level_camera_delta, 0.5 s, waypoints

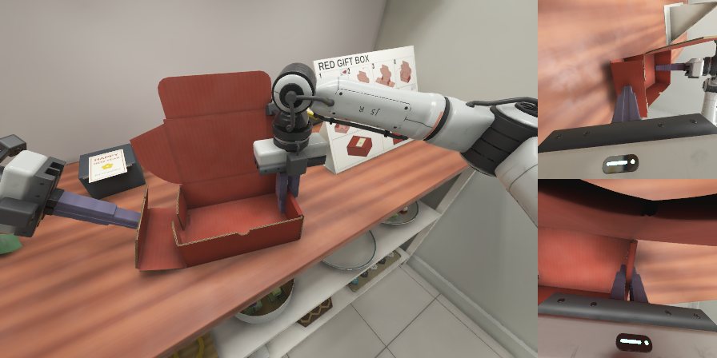R 39 368 346, 0 100 0, 96 0 27, 9. L -251 319 263, 74 64 21, 62 -77 18, 0. Base. Camera 393, 0 64 77, 100 0 0

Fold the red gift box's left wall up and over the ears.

R499500500500500500497 L498524498506500477544 B500500500
